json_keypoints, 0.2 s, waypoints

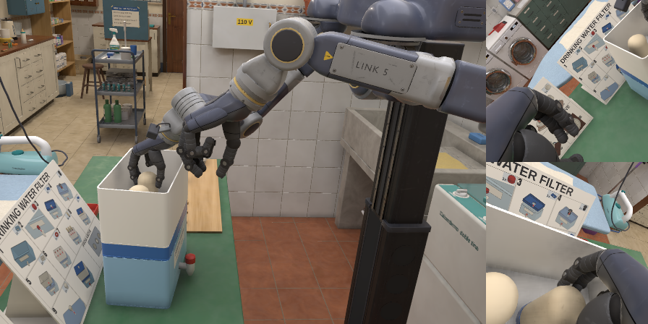R 531 -39 281, 0 0 -100, 84 -54 0, 41, tips 12 18 124, 25 74 125, 6 75 125, -10 43 56, -22 42 51. L 391 325 470, 0 -1 -100, -94 35 0, 20, tips 15 -30 124, 24 -65 126, 6 -65 126, -10 -40 66, -21 -39 59. Base. Camera 418 972 740, -11 -92 -37, -99 10 6
{"right": {"points": [531.1, -39.6, 400.6, 505.4, -22.8, 280.6, 556.9, -56.0, 280.6], "thumb": [11.8, 18.4, 124.1], "index": [25.2, 74.2, 125.4], "middle": [6.4, 75.0, 125.1], "ring": [-10.2, 42.6, 55.9], "little": [-22.1, 42.2, 50.9]}, "left": {"points": [391.3, 326.3, 590.3, 372.3, 332.2, 470.3, 409.5, 318.4, 470.3], "thumb": [15.2, -29.8, 124.1], "index": [24.3, -64.5, 125.6], "middle": [5.8, -64.5, 125.8], "ring": [-9.8, -40.0, 66.1], "little": [-21.4, -38.7, 59.3]}, "base": [0.0, 0.0, 0.000]}

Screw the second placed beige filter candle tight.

{"right": {"points": [531.1, -40.0, 401.9, 505.2, -22.7, 282.0, 556.9, -57.0, 281.9], "thumb": [11.8, 16.8, 124.1], "index": [25.2, 75.8, 125.4], "middle": [6.4, 76.5, 125.1], "ring": [-10.3, 42.8, 55.7], "little": [-21.5, 41.7, 51.1]}, "left": {"points": [391.1, 325.9, 590.4, 372.0, 332.0, 470.4, 409.4, 318.2, 470.3], "thumb": [15.4, -29.7, 124.2], "index": [24.4, -65.0, 125.6], "middle": [6.1, -64.9, 125.8], "little": [-21.2, -38.6, 59.2]}}
